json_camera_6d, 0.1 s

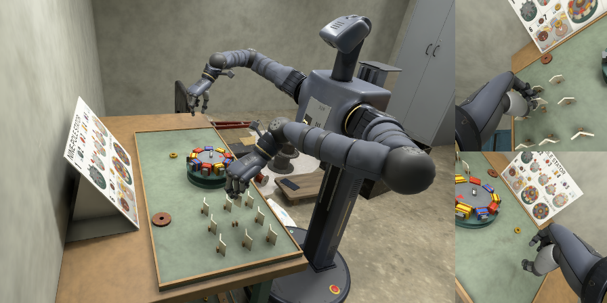R -123 -165 1210, -9 87 48, -73 27 -63, 20, tips 15 22 124, 15 72 126, 6 44 74, -10 40 66, -21 39 59. L 23 120 838, -11 88 47, 88 -13 46, 0, tips 15 -40 124, 24 -51 126, 5 -52 125, -10 -40 59, -21 -40 54. Base. Camera 628, 9 -87 -48
{"right": {"position": [-0.123, -0.165, 1.210], "rotation": [0.682, 0.404, -0.610, -0.727, 0.274, -0.630], "gripper": 0.020, "thumb": [0.015, 0.022, 0.124], "index": [0.015, 0.072, 0.126], "middle": [0.006, 0.044, 0.074], "ring": [-0.010, 0.040, 0.066], "little": [-0.021, 0.039, 0.059]}, "left": {"position": [0.023, 0.120, 0.838], "rotation": [-0.465, -0.463, 0.755, 0.878, -0.130, 0.461], "gripper": 0.000, "thumb": [0.015, -0.040, 0.124], "index": [0.024, -0.051, 0.126], "middle": [0.005, -0.052, 0.125], "ring": [-0.010, -0.040, 0.059], "little": [-0.021, -0.040, 0.054]}, "base": [0.000, 0.000, 0.000]}

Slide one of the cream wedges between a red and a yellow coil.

{"right": {"position": [-0.124, -0.165, 1.211], "rotation": [0.682, 0.403, -0.611, -0.726, 0.274, -0.630], "gripper": 0.020, "thumb": [0.015, 0.023, 0.124], "index": [0.015, 0.072, 0.126], "middle": [0.006, 0.043, 0.074], "ring": [-0.010, 0.040, 0.065], "little": [-0.021, 0.039, 0.059]}, "left": {"position": [0.009, 0.081, 0.858], "rotation": [-0.690, -0.398, 0.604, 0.709, -0.206, 0.674], "gripper": 0.000, "thumb": [0.016, -0.054, 0.119], "index": [0.022, -0.044, 0.123], "middle": [0.005, -0.046, 0.122], "ring": [-0.010, -0.040, 0.058], "little": [-0.021, -0.041, 0.052]}, "base": [0.000, 0.000, 0.000]}
